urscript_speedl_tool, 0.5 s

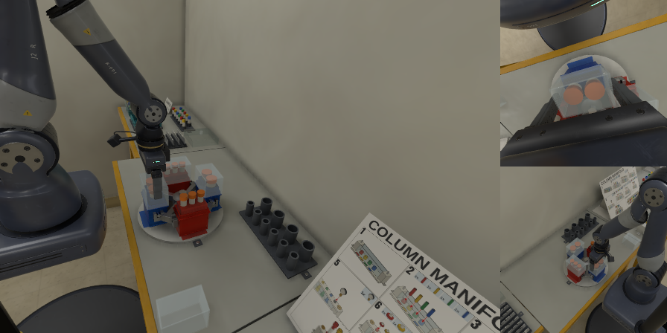R -216 432 575, 0 100 0, -51 0 86, 93. Base. Camera 1363, 7 50 86, 99 -15 0

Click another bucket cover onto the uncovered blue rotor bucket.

speedl(in_tool([0.001, 0.001, 0.015, 0.00, 0.00, 0.00]), a=5)
rq_move(60)
set_base([0.000, 0.000, 0.000])
